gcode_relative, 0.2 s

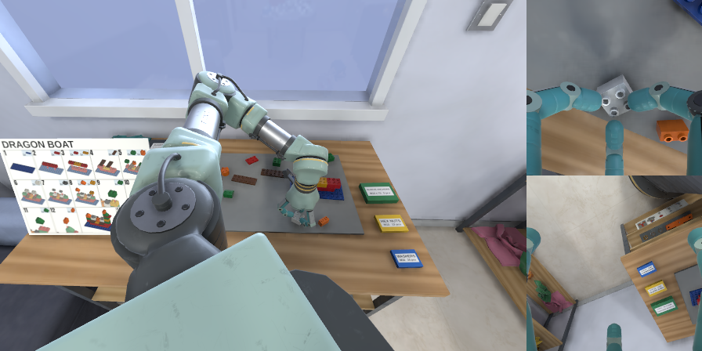R 426 -153 382, 0 0 -100, 0 100 0, 142, tips 0 -82 147, 71 41 147, -71 41 147. L 353 338 34, -1 1 -100, 90 44 0, 28, tips 0 22 132, 19 -10 133, -19 -11 133. Base. Head 59 46. Camera 67 70 613, 35 60 -72, 86 -51 0

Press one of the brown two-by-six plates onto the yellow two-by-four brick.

T2 G91 G1 X-3.7 Y11.6 Z12.0 A0.0 B0.0 C0.0 S35.7
T2 M100 (thumb) 0.0 1.3 -0.1
T2 M100 (index) 1.6 -1.5 -0.2
T2 M100 (middle) -1.6 -1.5 -0.2
